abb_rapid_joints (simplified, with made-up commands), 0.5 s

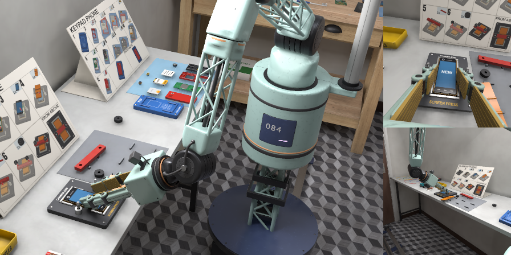R joints 9 54 105 -84 54 -26, 785 -400 46, 0 -82 -57, -100 0 0, 53. Torso joints 150. Camera 1781 153 1051, -79 -23 -56, -32 94 7
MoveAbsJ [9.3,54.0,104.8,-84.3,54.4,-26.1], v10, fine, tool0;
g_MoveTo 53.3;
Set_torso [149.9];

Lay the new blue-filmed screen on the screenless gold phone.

MoveAbsJ [9.3,53.5,105.4,-84.7,53.9,-25.8], v10, fine, tool0;
g_MoveTo 68.4;
